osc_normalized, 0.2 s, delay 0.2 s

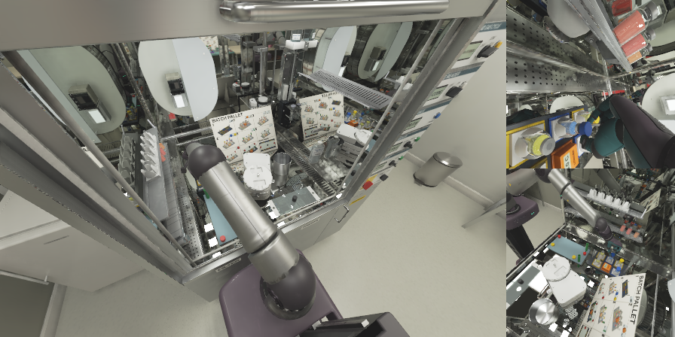R 800 126 104, 28 -34 -90, 76 65 0, 13, tips 16 26 124, 15 64 125, 6 45 63, -10 43 56, -22 42 51. Base. Camera 17 121 784, 63 -29 -72, -42 -91 0

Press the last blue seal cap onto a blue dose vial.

[0.003, 0.001, -0.053, 0.007, -0.002, 0.000, 1.00, 0.000, 0.000, 0.000, 0.000, 0.000, 0.000, 0.000, 0.000, 0.000, 0.000, 0.000, 0.000, 0.000, 0.000, 0.000, 0.000, 0.000, 0.000]
